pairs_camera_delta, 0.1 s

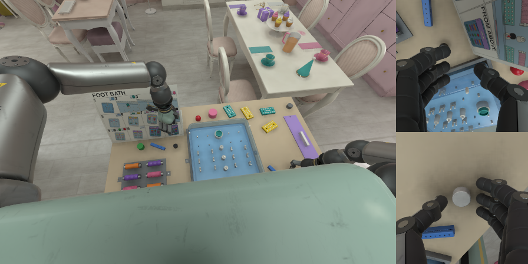R 513 211 744, -1 47 89, 60 71 -37, 39, tips 0 -30 145, 23 27 147, 0 27 147, -23 27 147. L -135 -31 729, 0 47 88, 35 -83 44, 32, tips 0 26 145, 23 -24 147, 0 -24 146, -23 -24 147. Base. Camera 783, 0 -47 -88

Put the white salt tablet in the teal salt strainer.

R: position x=+0 y=+2 z=+5 rotation rx=+0.1 ry=+0.0 rz=+0.0 grip=-3 thumb thumb_x=+0 thumb_y=+1 thumb_z=+0 index index_x=+0 index_y=-1 index_z=+0 middle middle_x=+0 middle_y=-1 middle_z=+0 ring ring_x=+0 ring_y=-1 ring_z=+0 | L: position x=+0 y=+0 z=+0 thumb thumb_x=+0 thumb_y=+0 thumb_z=+0 index index_x=+0 index_y=+1 index_z=+0 middle middle_x=+0 middle_y=+0 middle_z=+0 ring ring_x=+0 ring_y=+1 ring_z=+0 | base forward=+0 left=+0 turn_left=+0.0
